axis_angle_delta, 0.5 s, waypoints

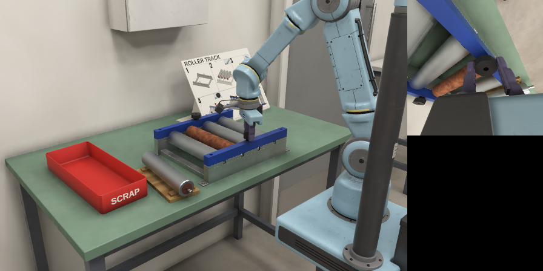R 420 86 112, 0 -1 -100, -89 45 -1, 34. Base. Camera -399 951 589, 71 -59 -38, -64 -77 -1

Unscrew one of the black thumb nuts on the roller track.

position: -0.2 1.9 0.0; rotation: 0.00 0.01 1.00 66.0; gripper: 0.0
base: 0.0 0.0 0.0
